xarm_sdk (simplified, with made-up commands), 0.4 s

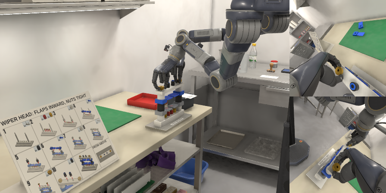R 520 -143 1090, 0 0 -100, -22 98 0, 25, tips 14 26 124, 24 65 126, 7 66 126, -10 43 56, -22 42 51. L 519 37 1091, 1 0 -100, -43 -91 0, 24, tips 14 -26 124, 24 -65 125, 6 -66 125, -10 -42 56, -22 -42 51. Base. Camera -316 1422 1509, 54 -80 -28, -83 -56 0
right.set_servo_cartesian([520.2, -143.2, 1089.8, 180.0, -0.1, -167.4])
right.set_gripper_position(219)
right.move_thumb(14.1, 25.9, 124.4)
right.move_index(24.5, 65.5, 125.9)
right.move_middle(6.8, 65.7, 126.0)
right.move_ring(-10.2, 43.1, 55.8)
right.move_little(-21.9, 41.6, 51.0)
left.set_servo_cartesian([519.1, 36.8, 1090.6, -179.9, -0.4, -25.2])
left.set_gripper_position(215)
left.move_thumb(14.2, -26.4, 124.4)
left.move_index(24.1, -65.4, 125.3)
left.move_middle(6.2, -65.8, 125.4)
left.move_ring(-9.8, -42.5, 56.0)
left.move_little(-21.9, -41.7, 50.7)
base.move(0.0, 0.0, 0.0)

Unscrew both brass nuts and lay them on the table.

right.set_servo_cartesian([519.9, -144.0, 1090.2, 180.2, -0.1, -207.1])
right.set_gripper_position(288)
right.move_thumb(15.2, 22.4, 124.4)
right.move_index(24.6, 70.2, 126.0)
right.move_middle(7.0, 70.0, 126.1)
right.move_ring(-10.3, 43.1, 55.4)
right.move_little(-21.4, 41.5, 51.2)
left.set_servo_cartesian([519.1, 35.3, 1090.7, -179.8, -0.1, -65.1])
left.set_gripper_position(285)
left.move_thumb(13.8, -22.8, 124.4)
left.move_index(24.2, -69.4, 125.8)
left.move_middle(6.2, -68.8, 125.3)
left.move_ring(-10.0, -42.5, 55.8)
left.move_little(-21.4, -41.7, 51.0)
